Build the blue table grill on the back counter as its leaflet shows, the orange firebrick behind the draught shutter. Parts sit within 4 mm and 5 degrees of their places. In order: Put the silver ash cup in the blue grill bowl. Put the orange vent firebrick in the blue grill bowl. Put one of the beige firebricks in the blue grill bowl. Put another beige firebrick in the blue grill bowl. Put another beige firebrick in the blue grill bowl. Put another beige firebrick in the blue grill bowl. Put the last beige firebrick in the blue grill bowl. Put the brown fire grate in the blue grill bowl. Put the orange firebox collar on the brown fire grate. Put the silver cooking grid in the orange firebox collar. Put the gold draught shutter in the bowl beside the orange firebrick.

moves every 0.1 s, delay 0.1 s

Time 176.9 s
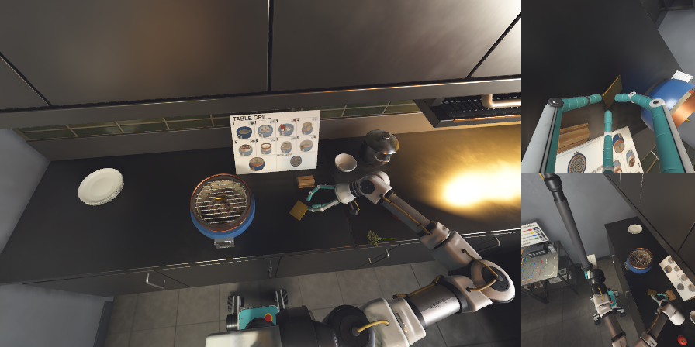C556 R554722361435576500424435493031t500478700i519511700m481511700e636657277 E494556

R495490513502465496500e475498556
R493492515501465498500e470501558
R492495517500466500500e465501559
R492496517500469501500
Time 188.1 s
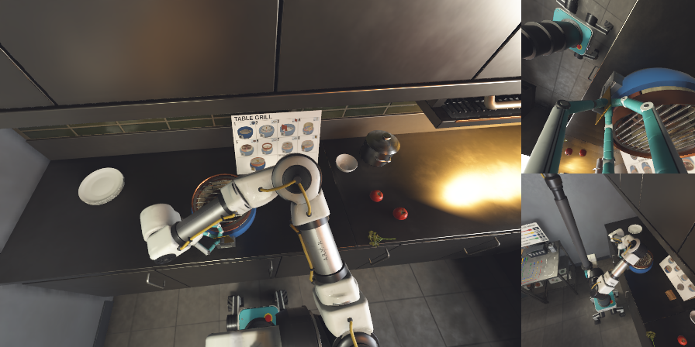C556 R459700315536592514486491599000t500494697i503503698m497503699e517599316 E494556

R493500499
R492500498
R493500498501500501500
R498500499500500504500e506497500
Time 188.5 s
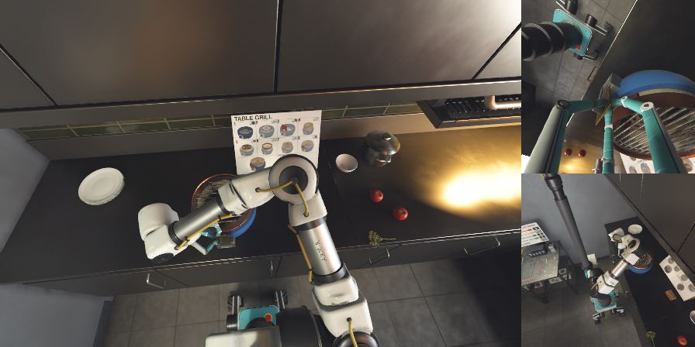C556 R457701315536592514486491599000t500494697i503503698m497503699e515600316 E494556

R503500499500500507500
R507499500499500510500
R508499500499500511500
R508500500499500511500
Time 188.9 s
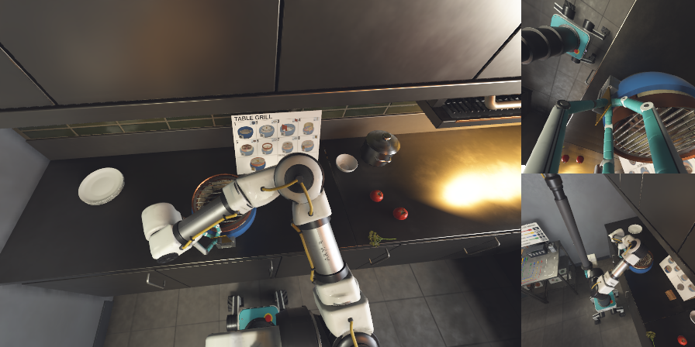C556 R458701315528595514487490599000t500494697i503503698m497503698e523597317 E494556

R508501499499500510500
R506502498
R503504498
R500505498
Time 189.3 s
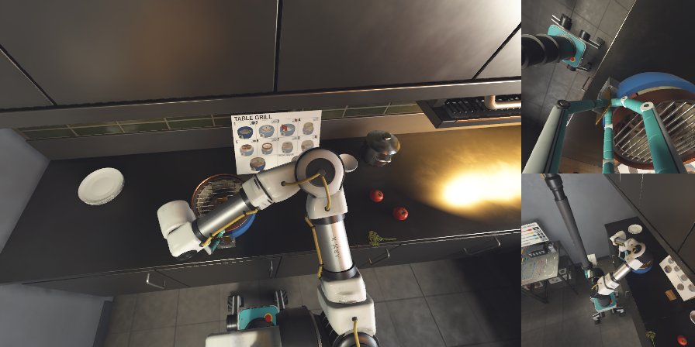C556 R459702315518598513488490599000t500494697i503503698m497503699e530597319 E494556

R499506498
R499506498
R500506498
R500506498
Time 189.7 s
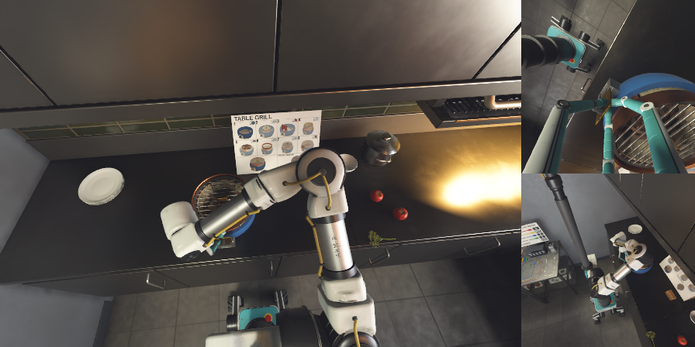C556 R459704315518598512488490599000t500494697i503503698m497503699e530598320 E494556

R499506498
R499506499
R499506499
R499506499
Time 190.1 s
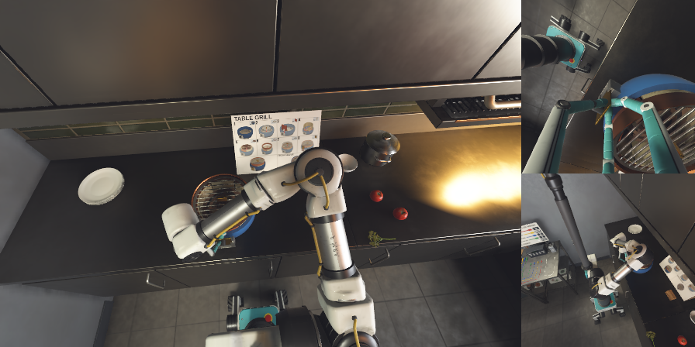C556 R459707315518598512488490599000t500494697i503503698m497503699e529599320 E494556

R499506498
R499506498
R499506498
R499506499
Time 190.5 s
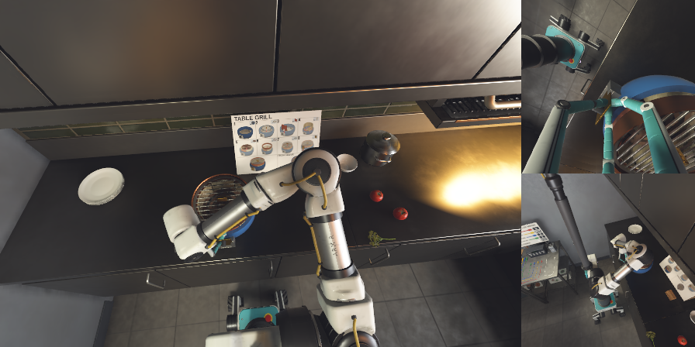C556 R459709315518598512488490599000t500494697i503504698m497504699e528600321 E494556

R499506499
R500506498
R500506498
R499506498
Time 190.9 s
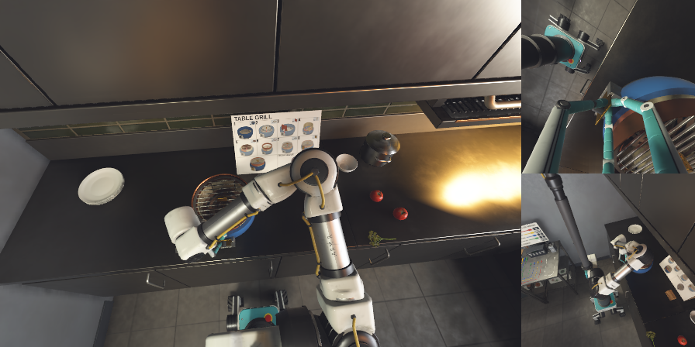C556 R459712315518598512488490599000t500494697i503504698m497504699e528601321 E494556

R499506498
hold
R499499499
hold
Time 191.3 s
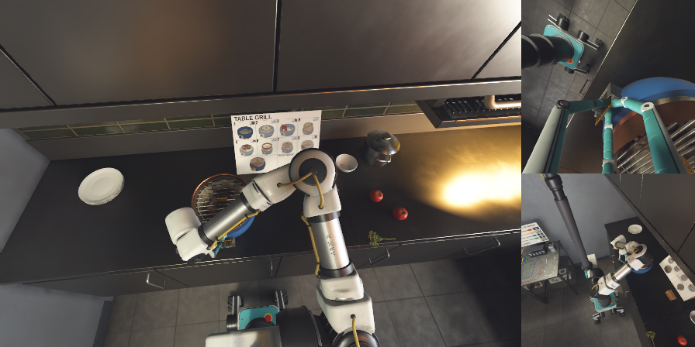C556 R459712315518598513488489599000t500494697i502504698m496503699e527602322 E494556

hold
hold
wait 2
R500499498t500523490i469481482m532481481
R500498498t500510497i487491494m514491494
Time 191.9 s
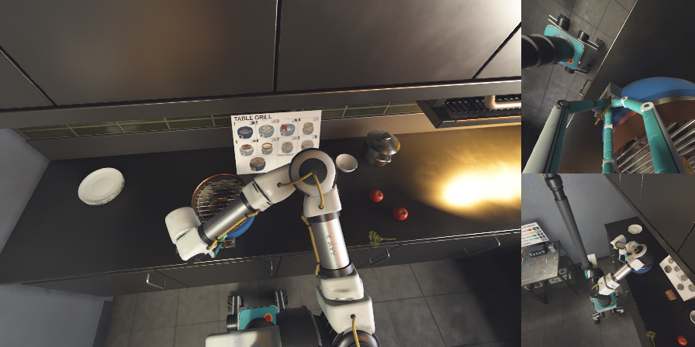C556 R459712315518598512488490599000t500494697i503503698m496503699e527602322 E494556

R499497498t500499500i500500501m499500500
R499495498t500499500i501500500m499500500
R498487498t500498499i501500499m499500499
R497478497t500498500i501500499m499500499
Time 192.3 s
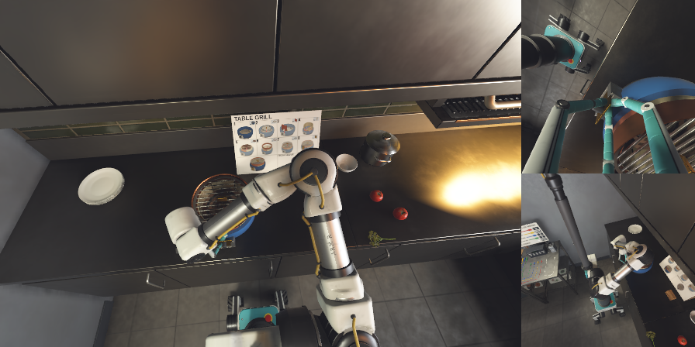C556 R459711314518598512488490599003t500492697i505506699m494506700e528601321 E494556

R497472496t500496500i504501499m497501499
R498469493t500491502i510504500m490504500
R499468487i511504501
R501467480t500496502i506502501m495502501
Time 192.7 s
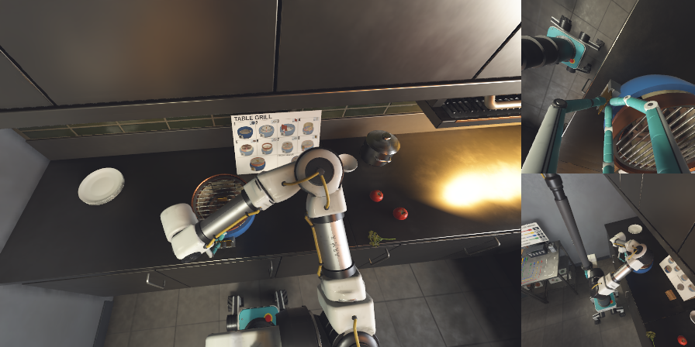C556 R459702313518598512488490599018t500484698i512508699m487508699e530597319 E494556

R503467472
R504467467e506480485
R504472469t500499500e505482486
R503479475e504486489
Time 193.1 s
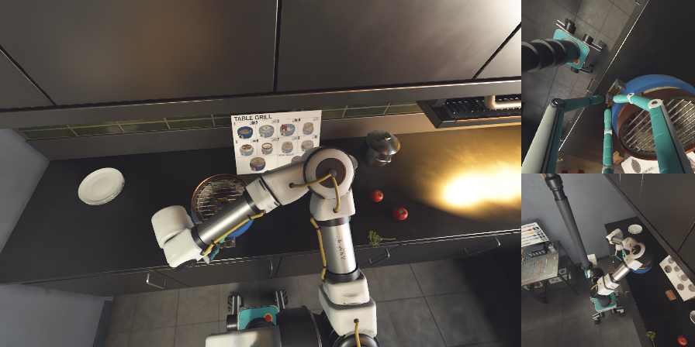C556 R460691305517598513488489599024t500482700i516509699m484509700e532591314 E494556

R502487485
hold
hold
hold
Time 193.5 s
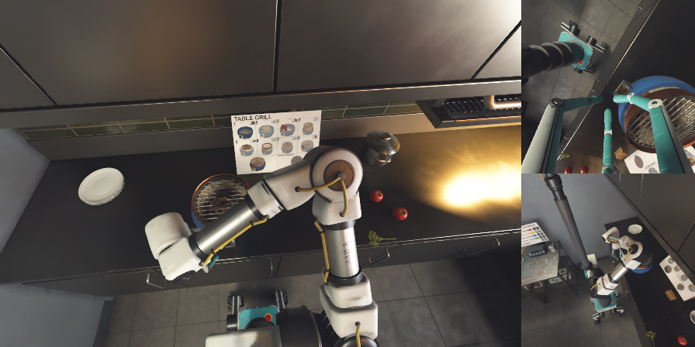C556 R461687300518598513488490599024t500481699i516509699m484509700e532589313 E494556

hold
hold
hold
R498500499
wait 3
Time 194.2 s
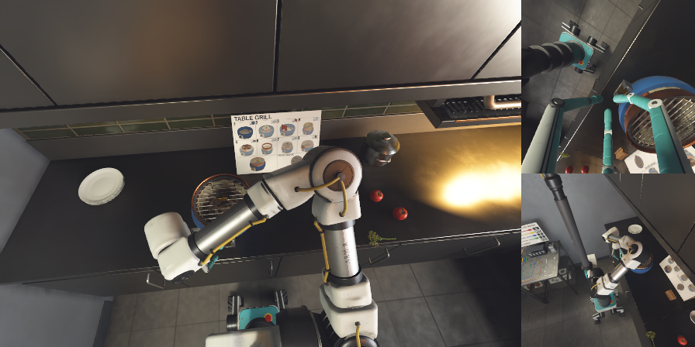C556 R461688300518598512488490599024t500481699i516509699m484509700e532589313 E494556

hold
hold
hold
hold
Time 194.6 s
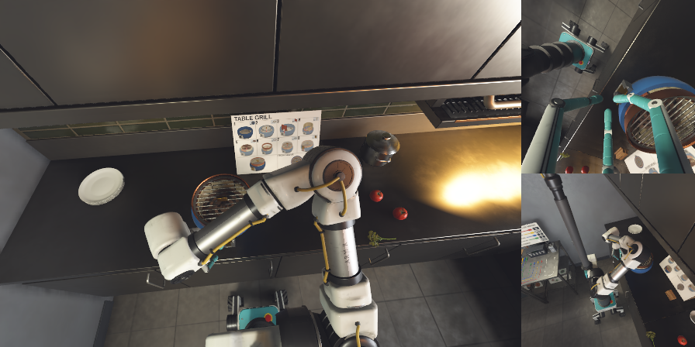C556 R461688300518598512488490599024t500481699i516509699m484509700e532589313 E494556

hold
hold
hold
hold
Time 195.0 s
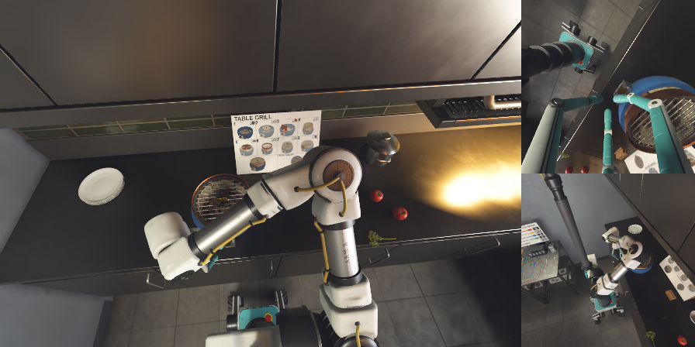C556 R461688300518598512488490599024t500481699i516509699m484509700e532589313 E494556

done
